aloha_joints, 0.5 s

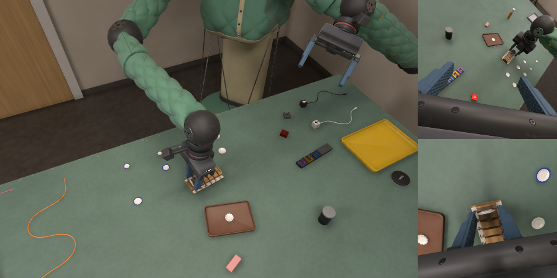R joints 80 0 -81 63 -113 93 94, 910 203 30, 14 -9 -99, -54 -84 0, 38. L joints -3 66 28 143 63 -77 -134, 579 442 266, 81 -14 -57, -1 -98 22, 110. Torso joints 568. Camera 1319 444 766, -59 -28 -76, -42 91 0
[-0.047, 1.146, 0.486, 2.490, 1.093, -1.343, -2.335, 1.00, 1.394, -0.001, -1.422, 1.093, -1.966, 1.624, 1.637, 0.35, 0.568]

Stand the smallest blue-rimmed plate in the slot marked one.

[-0.047, 1.146, 0.485, 2.490, 1.093, -1.343, -2.335, 1.00, 1.398, -0.001, -1.366, 1.070, -1.884, 1.654, 1.599, 0.21, 0.568]
